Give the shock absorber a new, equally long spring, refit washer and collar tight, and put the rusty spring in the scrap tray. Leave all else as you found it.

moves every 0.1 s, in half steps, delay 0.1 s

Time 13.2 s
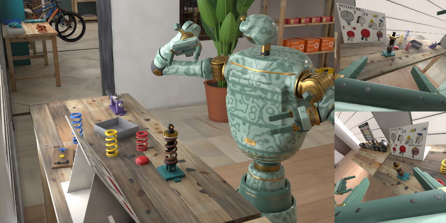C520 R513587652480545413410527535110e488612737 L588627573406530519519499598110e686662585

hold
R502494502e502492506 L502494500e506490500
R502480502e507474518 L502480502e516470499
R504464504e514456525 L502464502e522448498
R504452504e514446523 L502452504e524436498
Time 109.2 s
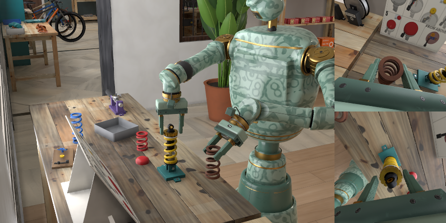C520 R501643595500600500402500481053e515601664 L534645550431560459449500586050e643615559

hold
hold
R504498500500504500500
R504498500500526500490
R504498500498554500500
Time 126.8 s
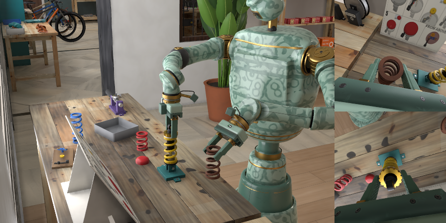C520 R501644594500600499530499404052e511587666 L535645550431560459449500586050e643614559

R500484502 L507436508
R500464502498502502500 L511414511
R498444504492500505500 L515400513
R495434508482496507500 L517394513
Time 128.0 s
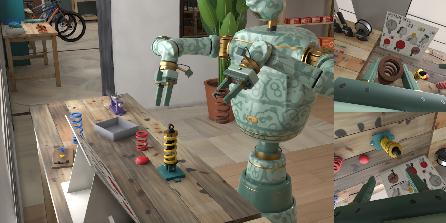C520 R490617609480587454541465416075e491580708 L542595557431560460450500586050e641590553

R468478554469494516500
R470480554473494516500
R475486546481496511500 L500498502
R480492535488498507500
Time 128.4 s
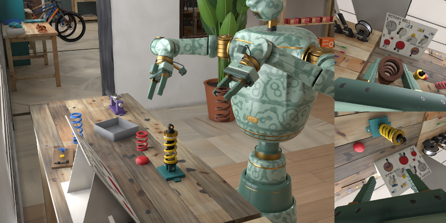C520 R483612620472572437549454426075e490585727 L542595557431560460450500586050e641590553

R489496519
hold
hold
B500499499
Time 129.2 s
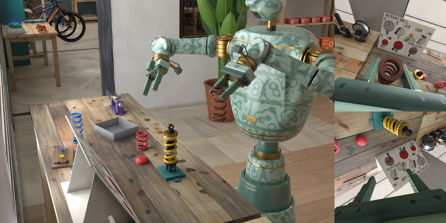C520 R476612631468570436547452426075e490586741 L534595562429560463453500588050e630590555

B503465440
B503460433
B503458428
B503458427
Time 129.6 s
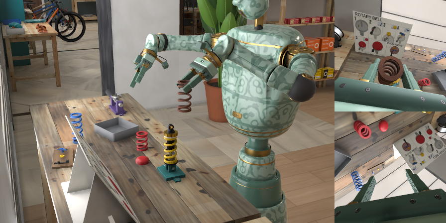C520 R458612669457570442533452418075e492586776 L502595591424560476470500595050e593590567

B503459429
B504461435
B504467444
B503474456
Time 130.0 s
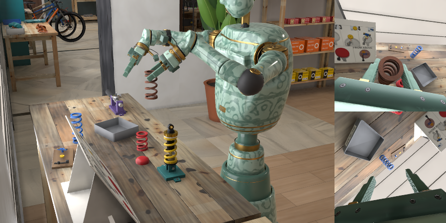C520 R446612714447569452516452414075e500586810 L474595628421560492490500599050e560590585

B502483470
B501492486
hold
hold
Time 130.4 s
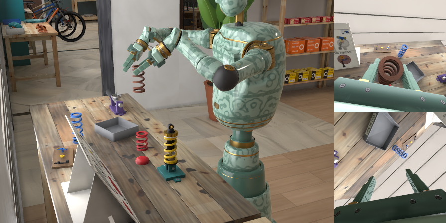C520 R444612731443569456509452413075e504586820 L465595643420560498497500600050e551590592

hold
hold
hold
hold
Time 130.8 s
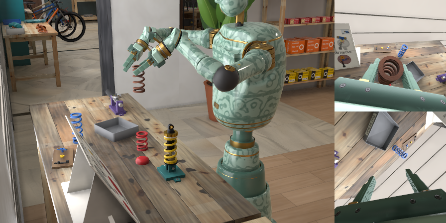C520 R444612730443569456509452413075e504586819 L465595643420560498497500600050e551590592

L497508508
L490522523500502500500
L477542544500506500500
L468554558500510500500
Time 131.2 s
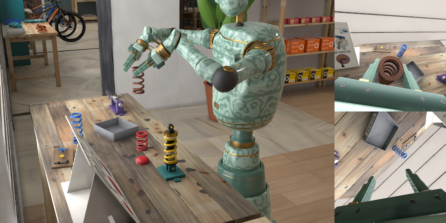C520 R444612730443570456509452413075e504586819 L464599645420560499498500600050e548592594

L463566567500512500500
L463570569500514500500
L463570571500514500500
L463570571500514500500
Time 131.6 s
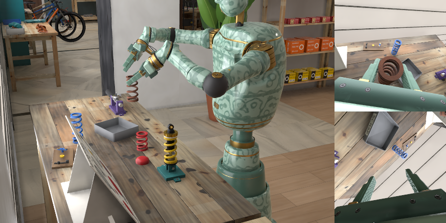C520 R444612730443570456509452413075e504586819 L455613659421561505507500600050e540601603

L463570571500514500500
L463572571500514502500
L465570569500514500500
L465570569500514500500
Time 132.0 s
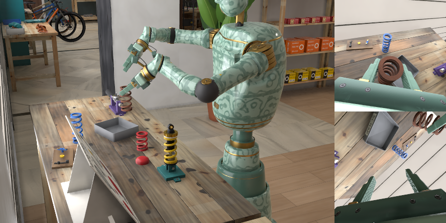C520 R444612730443570456509452413075e504586819 L446629674422561513516500599050e534609614

L465572569500514500500
L465574569500514500500
L465574567500514500500
L466572564500514500500
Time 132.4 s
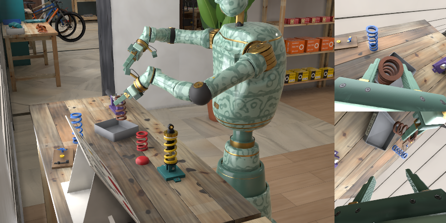C520 R444612730443570456509452413075e504586819 L437645688424561521526500597050e530615628

L470568556500512500500
L477562546
L488546525498504502500
L499534508
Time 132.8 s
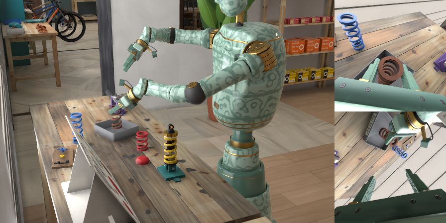C520 R444612730443570456509452413075e504586819 L431660699426562526533500595050e527618640

L502522500500500500500
L502512498
L502504500
L502502500
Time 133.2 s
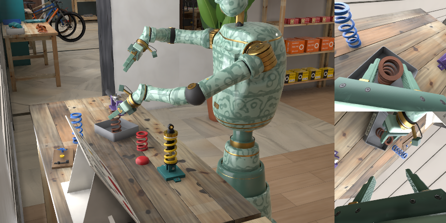C520 R444612730443569456509452413075e504586819 L431664699425561526533500594050e528619641

hold
hold
L500498500500500500500
hold
hold
hold
L502498500
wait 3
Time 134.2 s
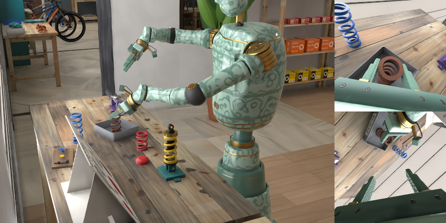C520 R444612730443569456509452413075e504586819 L431664699425561526533500594050e528619641

L500498500500500500529
hold
hold
L502500500
L502498500
